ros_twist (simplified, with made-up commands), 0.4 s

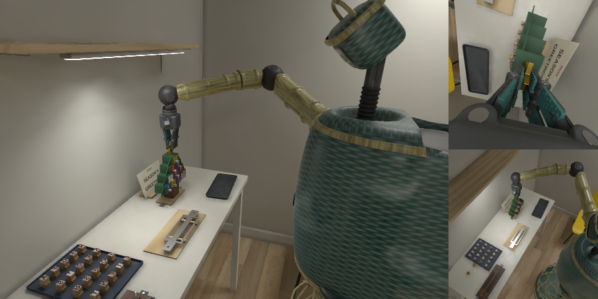R 812 -273 265, 1 -9 -100, 100 9 1, 10. Base. Camera 106 847 722, 35 -87 -34, -92 -38 3

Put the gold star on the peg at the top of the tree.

twist: {linear: {x: 0.002, y: 0.000, z: 0.002}, angular: {x: 0.00, y: 0.00, z: 0.00}}
gripper: {position: 0.032}
cmd_vel: {linear: {x: 0.000, y: 0.000}, angular: {z: 0.000}}
